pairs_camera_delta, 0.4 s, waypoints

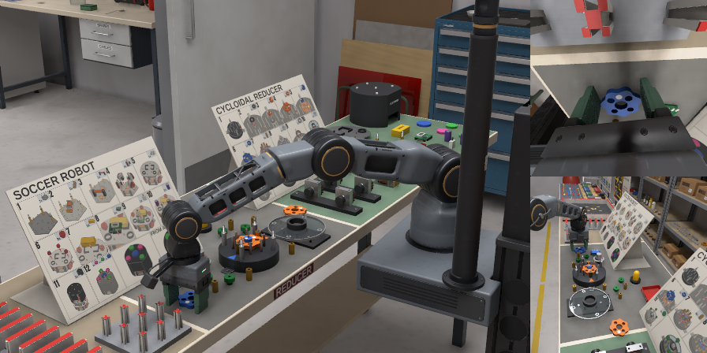R -167 265 1729, 2 93 38, -88 -16 45, 63. Base. Camera 899, -2 -93 -37

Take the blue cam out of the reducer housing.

position x=+0 y=-2 z=-1 rotation rx=+0.0 ry=-0.1 rz=+0.1 grip=+13 | base forward=+0 left=+0 turn_left=+0.0
